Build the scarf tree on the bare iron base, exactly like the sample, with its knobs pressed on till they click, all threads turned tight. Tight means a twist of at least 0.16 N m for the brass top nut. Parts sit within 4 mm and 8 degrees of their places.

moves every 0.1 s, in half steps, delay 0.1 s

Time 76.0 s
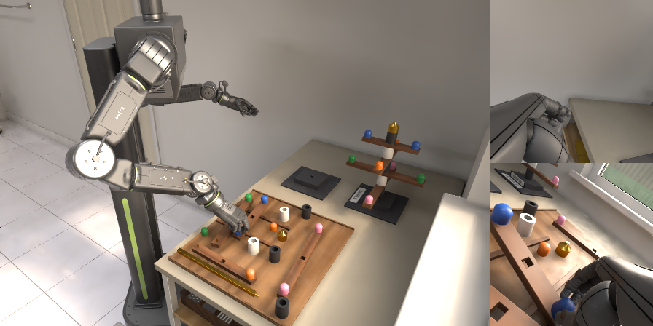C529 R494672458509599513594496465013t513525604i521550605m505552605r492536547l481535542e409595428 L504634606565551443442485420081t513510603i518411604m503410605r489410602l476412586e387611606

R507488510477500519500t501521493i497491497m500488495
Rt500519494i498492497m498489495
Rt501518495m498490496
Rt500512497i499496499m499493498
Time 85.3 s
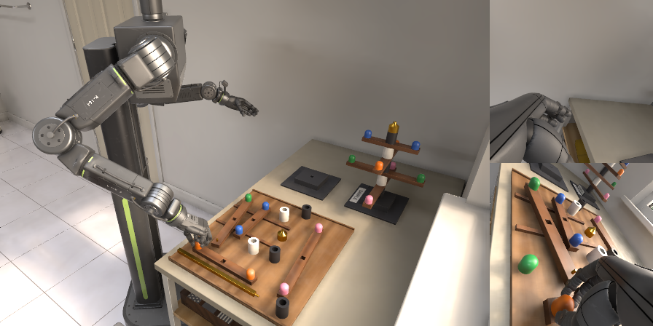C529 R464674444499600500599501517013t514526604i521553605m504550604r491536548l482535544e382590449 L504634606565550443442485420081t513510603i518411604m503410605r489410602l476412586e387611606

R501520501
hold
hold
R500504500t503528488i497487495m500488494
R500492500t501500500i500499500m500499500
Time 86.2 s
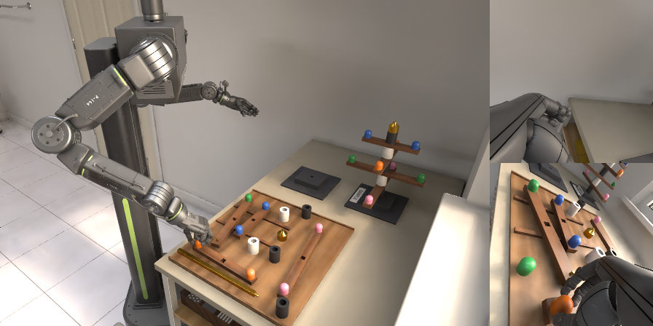C529 R465672444498600501599502517018t514523604i522555605m504552605r491536547l481535543e381589449 L504634605565551443442485420081t513510603i518411604m503410605r489410602l476412586e387611606

R503470527500490500500t499492500i500509500m501509500r500500502l500499503e488506528
R507480554499480499500t499490500i499511500m501512500r500499503
R512488574499468499500t499493500i498508500m501510500r500498506l501499505
R513492581500462497500i498502500m501505500l501500503
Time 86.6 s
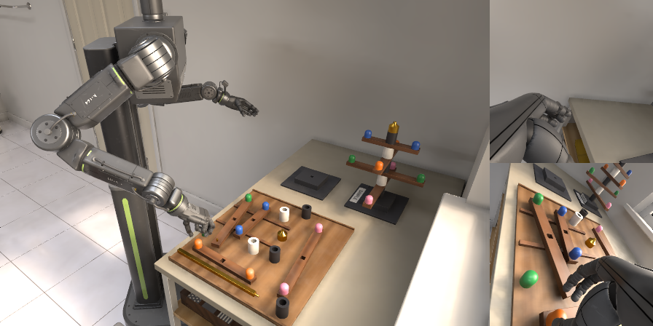C529 R465667451499600500597501526037t513515604i521565605m504563605r492535550l481534546e379589452 L504634606565551443442485420081t513510603i518411604m503410605r489410602l476412586e387611606

R512502574500468497500r500500503l500500503
R510512560500476497500r500500502l500500501
R506512538r500500502l500500501
R502508520l501500501
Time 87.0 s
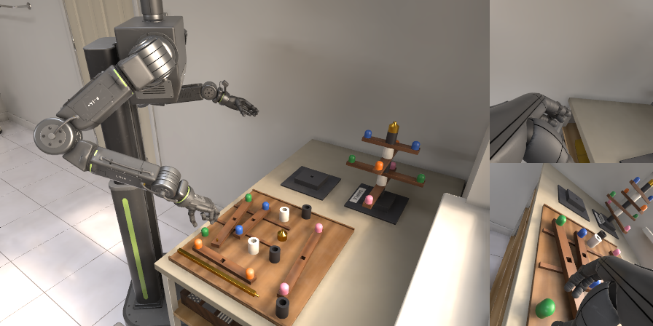C529 R467668462500600500592500540038t513514604i520564605m505564605r492534554l481534548e381591451 L504634606565551443442485420081t513510603i518411604m503410605r489410602l476412586e387611606

hold
Rr500500501
Rl500499501
hold
R503508500t500505500i500495500m500496500
R504524499501500501500
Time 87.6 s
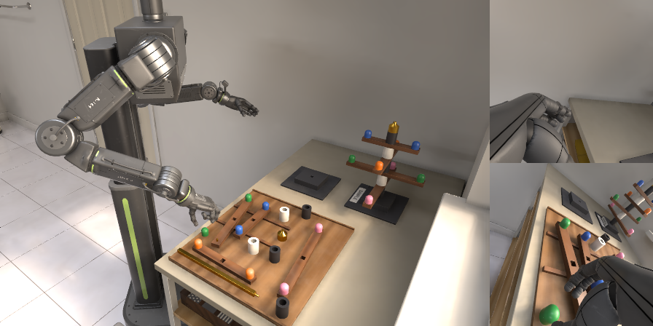C529 R467668463500600500591500541037t513514604i520564605m505564605r492534555l482533550e381592452 L504634606565551443442485420081t513510603i518411604m503410605r489410602l476412586e387611606

R504538499t500505500i500495500m500496500
R504542499t500504500i500495500m500496500
R503536500t500504500i500495500m500496500
R501524501t500504500i500495500m500496500
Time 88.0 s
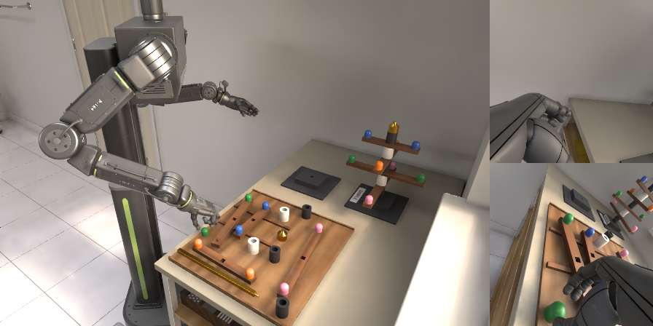C529 R468674463500600501591500541026t513520604i520557605m505559605r492534555l482533550e384595451 L504634606565551443442485420081t513510603i518411604m503410605r489410602l476412586e387611606

R500514500t500504500i500495500m500496500
Rt500504500i500495500m500496500
R500502500t500499500i500499500m500496500
Rm500496501
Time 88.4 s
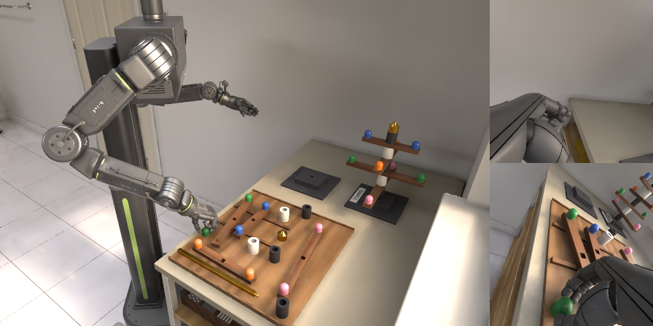C529 R468677463500600500591500541019t513523605i520554606m505554605r492534555l482533550e384595451 L504634606565551443442485420081t513510603i518411604m503410605r489410602l476412586e387611606

Ri500501499m500498500
Rt500508498i499495499m500499499
Rt501515497i499493499m500498498r500500498l501500498
Rt500512498i499494499
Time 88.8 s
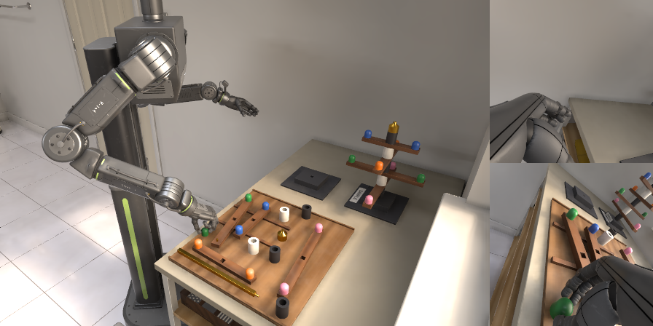C529 R468677463500600500591500541018t513522604i520553605m505553605r492534555l482533550e384595451 L504634606565551443442485420081t513510603i518411604m503410605r489410602l476412586e387611606

R504488496i499493498m500497498r500500497e497498503
R510466490500498500500t502511497m500495498l501500498e496490493
R525444471500490500500r500500498e510478461
R544434448500478500500i499493498r500500498l500500498e536466413
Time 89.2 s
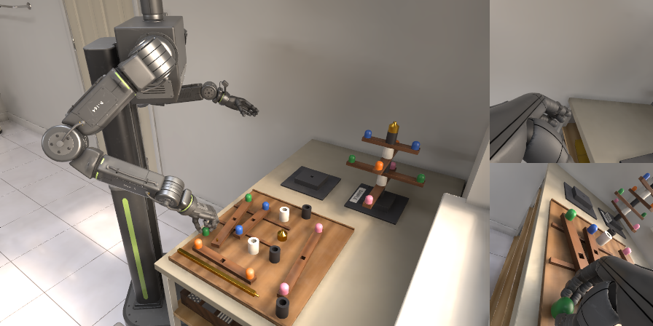C529 R468675462500600500591500542017t512523605i520553606m505553605r492534553l483533548e384595451 L504634606565551443442485420081t513510603i518411604m503410605r489410602l476412586e387611606

R556442434500472500500t502512497r500500498l500500498e558464393
R557458432500474500500i499492498r500500498e564470404
R545474449500482500500t502513496i499492497r500500498l500501498
R526486472r500500498
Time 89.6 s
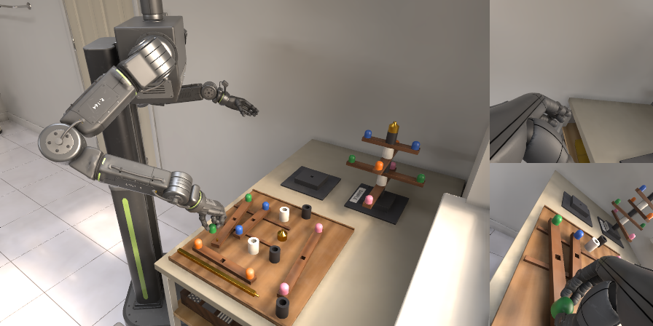C529 R477665451500600500584500555016t512524605i520553606m505553605r492533550l482533545e394588433 L504634605565551443442485420081t513510603i518411604m503410605r489410602l476412586e387611606

R510494490t502515496i498491497m500495498r500501498
Rl500501499
hold
Rm499494498r500501499l500501499
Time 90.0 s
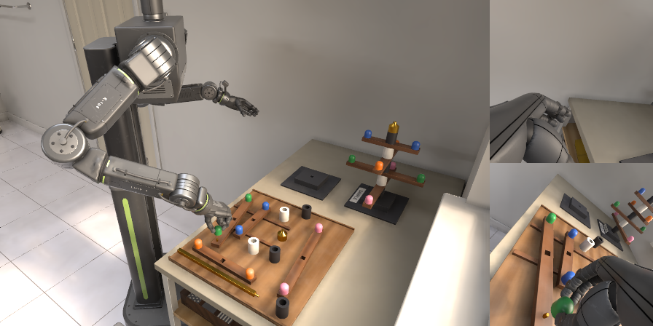C529 R479663449500600500582500557016t512524604i520553606m506553605r492534548l482534544e395588432 L504634606565551443442485420081t513510603i518411604m503410605r489410602l476412586e387611606

R500502500
R499514501504500504500
R497528500508500509500
R497532500508500509500i499490497m500495498r499501499
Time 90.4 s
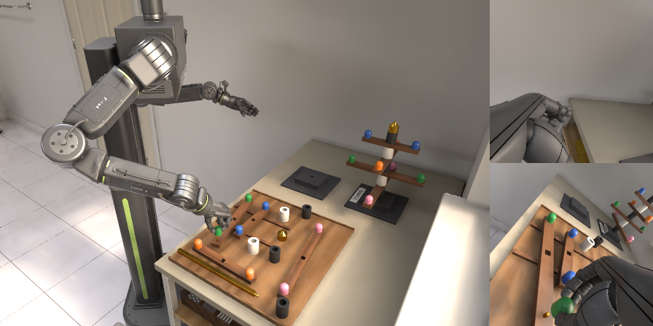C529 R479665449498600501582500557016t512524605i520553606m505552605r492535548l482535543e396589431 L504634606565551443442485420081t513510603i518411604m503410605r489410602l476412586e387611606

R500526500
R500518500
R501514501
R499514501
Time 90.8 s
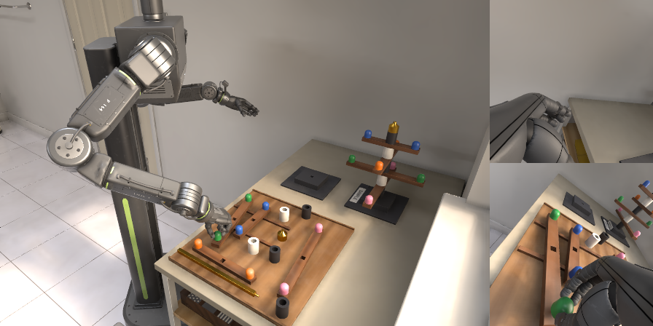C529 R479669449495600505582501557016t512524605i521552606m505552605r491536547l482535543e398590431 L504634605565551443442485420081t513510603i518411604m503410605r489410602l476412586e387611606

R500514500
R499516499506500497500
R499518496514500495500
Rt503515495
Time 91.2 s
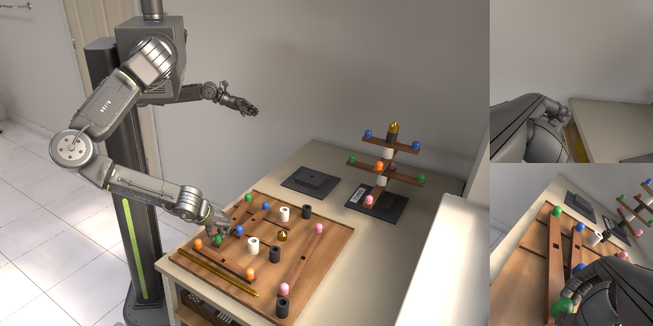C529 R478672449496600506582500557016t512524605i521552606m505552605r491536547l482535543e399592432 L504634606565551443442485420081t513510603i518411604m503410605r489410602l476412586e387611606

hold
R499502499
R500502500501502499500
hold
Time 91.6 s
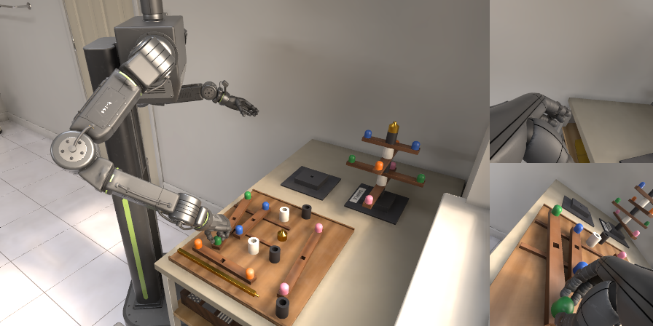C529 R478673448498599511582496557016t513524604i521552606m505552605r491536547l482535543e399592432 L504634606565551443442485420081t513510603i518411604m503410605r489410602l476412586e387611606

R500502500500500500500
hold
R499504501t504527489i496484493m500490495r500500501l500500501
R500510503t507541476i495475488m499482490
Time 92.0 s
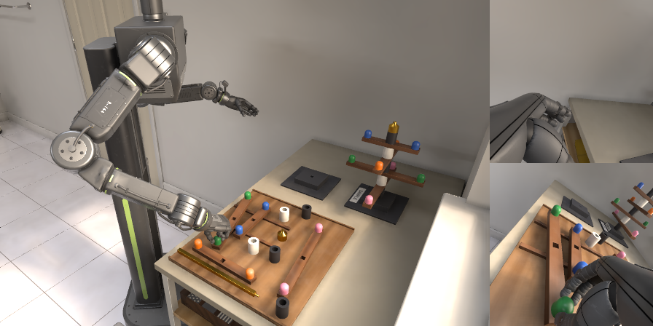C529 R478673448498599511582495557016t513524604i521552606m505552605r491536547l482535543e399592432 L504634606565551443442485420081t513510603i518411604m503410605r489410602l476412586e387611606

R500514503t508546468i495472484m499478487
R500518503t508546468m498479488
R498520504r500501499l500500499
R500522503t508546468i495474487
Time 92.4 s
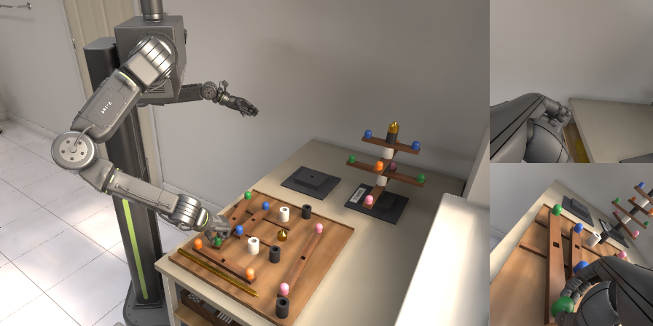C529 R478674448498599511582495557014t513525604i520551605m506552604r491536548l481535544e399593432 L504634606565551443442485420081t513510603i518411604m503410605r489410602l476412586e387611606

Rm499478488
R500518500
hold
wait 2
R503498503491500505500t508544471i495476488m499479489
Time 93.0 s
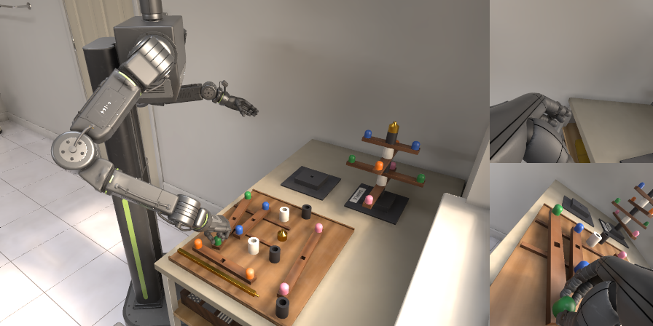C529 R478674449499599511582495557013t512525604i521551605m505552604r491537547l481535543e399593433 L504634606565550443442485420081t513510603i518411604m503410605r489410602l476412586e387611606

R504480504486500508500t506538478i496480490m500483491r500500499
R504478504487500507500t505532485i496483493m500486493
Rt504524490i498487495m501490495
Rt505521493i499488496m504493497
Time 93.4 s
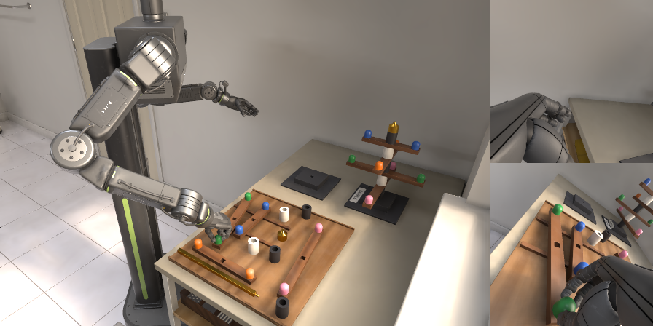C529 R479671449495600505582501557014t511525604i519553605m502551604r491536547l481535543e399590430 L504634605565551443442485420081t513510603i518411604m503410605r489410602l476412586e387611606

Rt502519494i499489497m501494498
Rt501517495i498490497m500495498
R501498501t501516495i498490497
Rt501514495m500496498
Rt500514496i498491497
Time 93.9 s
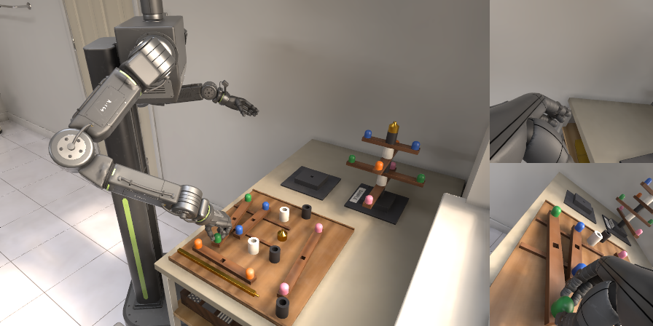C529 R479671449495600505582501557016t513524604i520553606m505552604r491536546l481535543e399590430 L504634605565551443442485420081t513510603i518411604m503410605r489410602l476412586e387611606

R500500500t500507498i499495498m500498499
R499504501499498501500t500500501i501500500m500499500
R499502501t500499500i500501500m500501500
R500496503500500500500t500499500i500502500m500502500
R501484501t500499499i499502500m500503500
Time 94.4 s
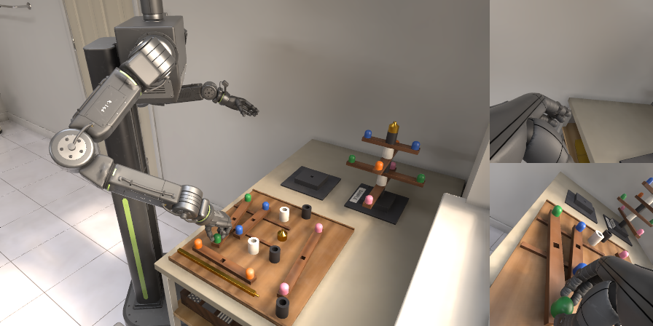C529 R478671449495600504582502557019t513522605i521554606m505553605r491536546l481535543e399590430 L504634606565551443442485420081t513510603i518411604m503410605r489410602l476412586e387611606

R501472501t500498500i500503500m500503500
R499460487499496499500t500496500i500505500m500505501r500499503l501499503
R498454463497488497500t500498500m500503501e492476488
R498458436497478497500i500502500r500498506l501498505e494490497
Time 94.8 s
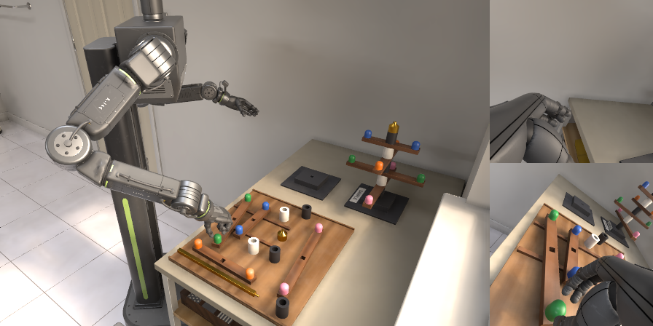C529 R478666448496600504582501558026t512520605i520558606m505557605r491536548l482534544e398588429 L504634606565551443442485420081t513510603i518411604m503410605r489410602l476412586e387611606

R497470418496468496500m501501500r500499503l500500503e504506502
R495492411497462494500l500500503e520512495
R495516411497458494500r500499503l500500502e536514485
R497536421497464494500
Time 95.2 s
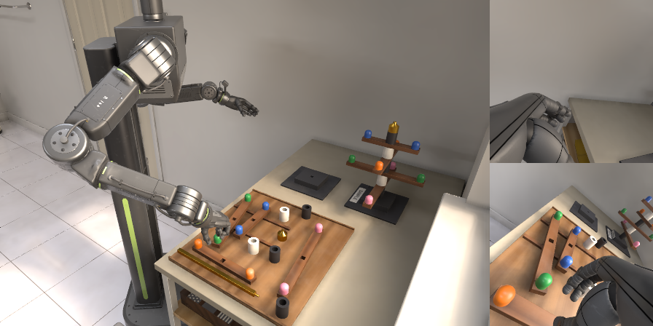C529 R478663432498600501567500574027t512520604i520559606m506559605r491534552l482533548e400588428 L504634606565551443442485420081t513510603i518411604m503410605r489410602l476412586e387611606

R499550438497474497500
R500546462r500500502l501500501
R499528482497494500500
hold
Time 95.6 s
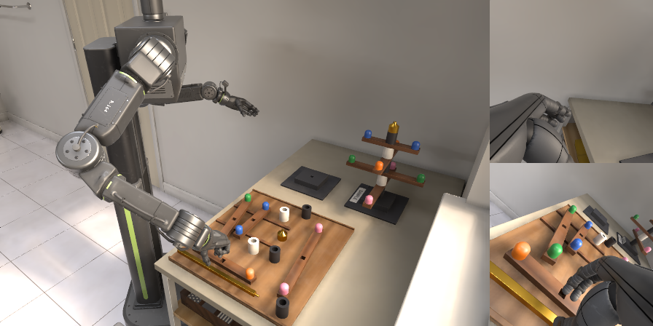C529 R478670424500600501558500581027t512520604i520559606m506559605r492534555l482533550e406592427 L504634605565551443442485420081t513510603i518411604m503410605r489410602l476412586e387611606

hold
R499500501
hold
R501502501t500503500i499495499m500497500
R500514503t500502500i499497499m500499500
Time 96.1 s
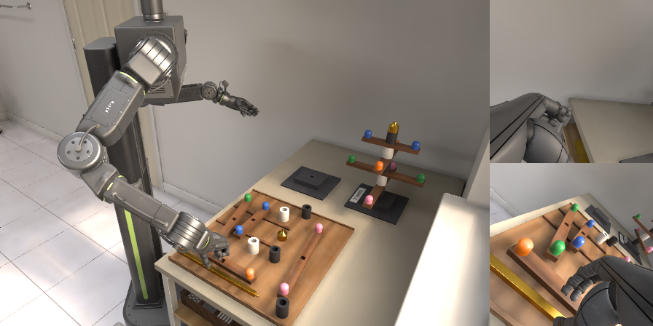C529 R477670423500600500558500581027t512520604i520559606m506559605r492534556l482533550e406592427 L504634605565551443442485420081t513510603i518411604m503410605r489410602l476412586e387611606

R500526503t501507499i499495499m500497499r500500499l500500499
R500532503t500503500i500499500m500497500r500501500l500499500
R500530503t500503499i500499500m500498499r500500499
R499524499t500499500m500499500r500500501l500500501
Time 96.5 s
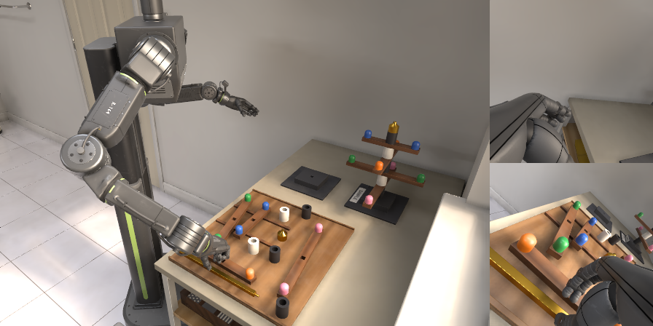C529 R477674424500600500558500581018t513524604i519555605m506556605r492534555l482533549e408594428 L504634605565551443442485420081t513510603i518411604m503410605r489410602l476412586e387611606

R496520496t500501500i500499500m500499500r500499500
R492516491t500506499i500497500m500497500r500500499l500501499
R490514490t500499500i500501500m499500500r500501500l501500500
Ri500501500r500501500l501500500
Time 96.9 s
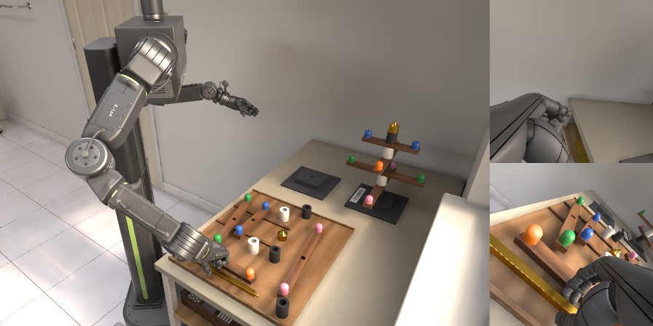C529 R477678423500600500558500581016t513526604i520554605m506555605r492533555l482533550e409596429 L504634605565551443442485420081t513510603i518411604m503410605r489410602l476412586e387611606

R495510494t500496501m500501501r500500501l500500501
hold
hold
Rm500503502
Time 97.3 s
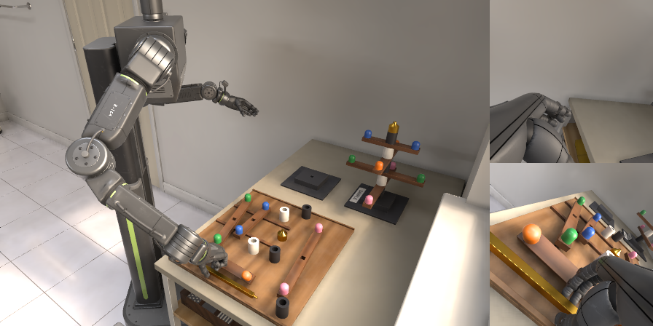C529 R476678422500600500558499581018t513524604i520555605m505553604r492534556l482533550e409596429 L504634606565551443442485420081t513510603i518411604m503410605r489410602l476412586e387611606

hold
hold
R501502501t500503500i500496500m500502500
R501494501m500500499
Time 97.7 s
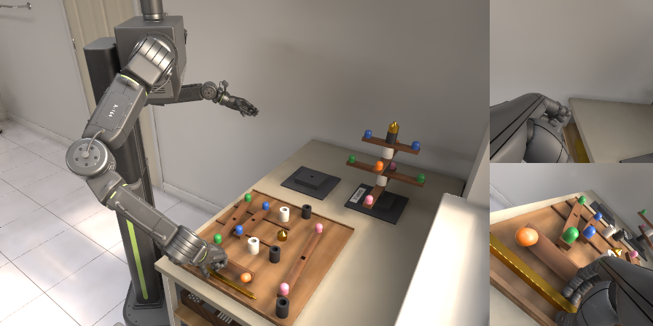C529 R476679422500600500558500581017t513525604i520555605m505554606r492534556l482533551e409596429 L504634606565551443442485420081t513510603i518411604m503410605r489410602l476412586e387611606

Rt500503500i500496500
Rt500503500i500496500
Rt500503500i500496500m500501500
Rt500499500i500495500
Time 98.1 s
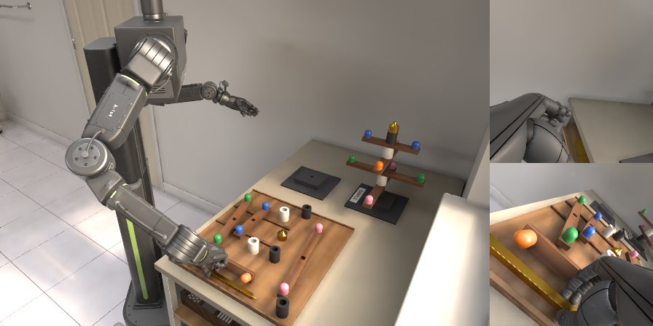C529 R476678422500600500558500581012t513528604i520551605m505554605r492534556l482533551e409596429 L504634605565551443442485420081t513510603i518411604m503410605r489410602l476412586e387611606

R500498500t500505499i500498499m500498500r500500499l500500499
R500498500t501515495i499494497m500494498r500500498l500500498
Rt502523490i498491495m500490496r500500497l501500498
Ri498489495l501500498
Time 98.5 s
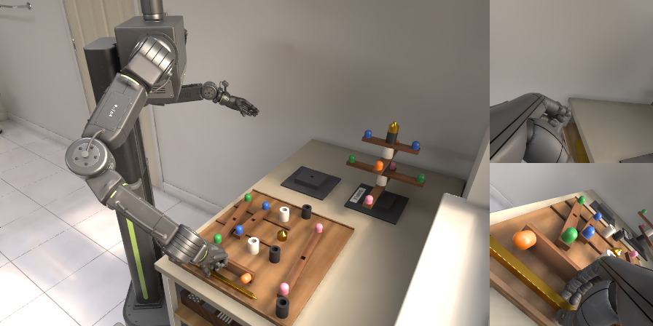C529 R476678422500600500558500581008t513530604i520550605m505551604r492534555l482533549e409596429 L504634605565551443442485420081t513510603i518411604m503410605r489410602l476412586e387611606

Rt502520491i498487495m499492497r500500498l501500498
Rt502519492r500500498
Ri497486495r500500498l500500498
Ri497487495r500500498l500500498
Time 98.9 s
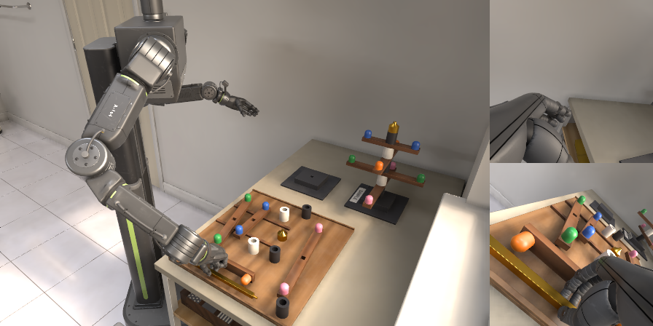C529 R476678422500600500558500581007t513531604i521550605m505551604r492534552l483533547e409596429 L504634605565551443442485420081t513510603i518411604m503410605r489410602l476412586e387611606

hold
Rt503520491r500500498l500500498
hold
hold
Rr500501498l500501499
